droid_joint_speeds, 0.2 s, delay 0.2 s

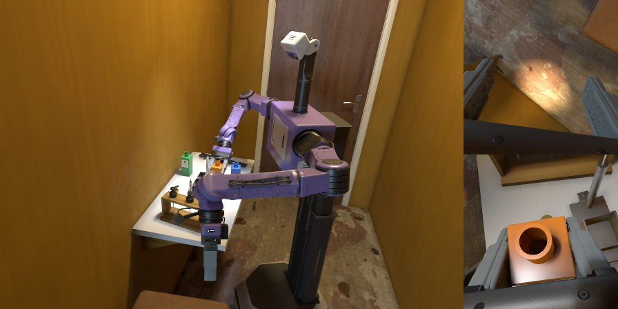R joints 87 79 67 141 56 30 -2, 384 -112 151, 35 66 -67, 88 -47 0, 54. L joints 137 74 39 86 42 103 -29, 501 610 256, 6 46 -89, -7 -88 -46, 94. Torso joints 813. Base. Camera 581 1222 879, -18 -89 -43, -98 17 5

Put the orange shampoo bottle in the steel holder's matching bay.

[-0.13, -0.80, 0.19, -0.07, -1.66, 2.05, 1.57, 0.53, -0.01, 0.00, 0.00, -0.01, 0.01, -0.01, 0.00, 0.00, 0.000, 0.000, 0.000, 0.00]
